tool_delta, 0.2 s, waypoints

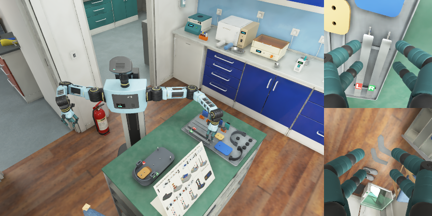R -681 1139 1096, 0 100 0, 97 0 -25, 37, tips 19 -26 131, 19 27 131, -19 27 131, -19 -27 131. L 366 1222 1047, -1 100 0, -51 -1 -86, 48, tips 19 32 131, 19 -32 131, -19 -32 131, -19 32 131. Base. Camera 1314, 0 67 74, 100 1 0

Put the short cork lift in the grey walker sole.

R500500500500500500501t500499500i500500500m500500500r500500500 L534440507501501519501t500500500i500500500m500500500r500500500 B500500500
